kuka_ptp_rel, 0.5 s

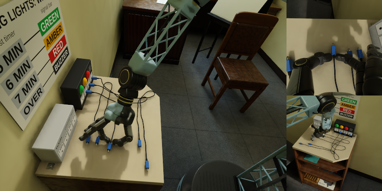R joints 28 73 27 93 26 22 -47, 758 63 8, 13 57 -81, 99 0 16, 6, tips 0 -17 157, 30 107 171, 0 12 160, -30 111 167. Torso joints 656. Camera 625 364 628, 7 -70 -71, -97 -21 11

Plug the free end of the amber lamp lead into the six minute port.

PTP_REL {A1 0.48, A2 -3.52, A3 0.51, A4 3.68, A5 1.83, A6 -3.04, A7 2.41}
GRIP(0.0)
SET_thumb({thumb_x 0.0, thumb_y -1.5, thumb_z 1.1})
SET_index({index_x 0.0, index_y 1.0, index_z -0.2})
SET_middle({middle_x 0.0, middle_y 2.1, middle_z 2.1})
SET_ring({ring_x 0.0, ring_y -9.3, ring_z 4.9})
